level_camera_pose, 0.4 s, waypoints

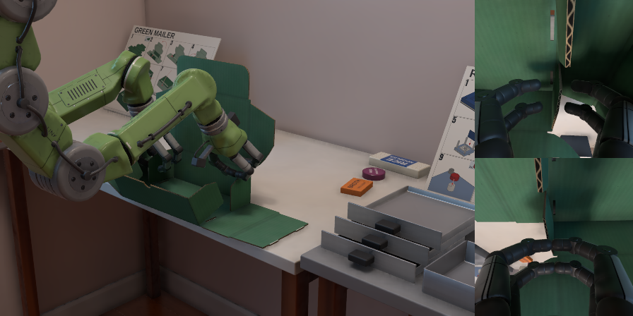R 9 512 1387, 37 83 42, -75 0 66, 0, tips 19 -8 125, 18 5 126, -18 7 126, -18 -6 126. L -187 550 1536, 20 96 22, -75 0 67, 38, tips 18 29 130, 18 -25 131, -18 -23 131, -18 24 130. Base. Camera 1373, 0 33 95, 100 1 0
R502628597537583542425500566000t500500500i500500500m500500500r500500500 L453638634520596522425500567038t500500500i500500500m500500500r500500500 B500500500

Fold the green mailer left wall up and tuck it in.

R502629597537583542425500566000t500513491i500479482m500479483r500520483 L453638634520596522425500567024t500492500i500508500m500508500r500492500
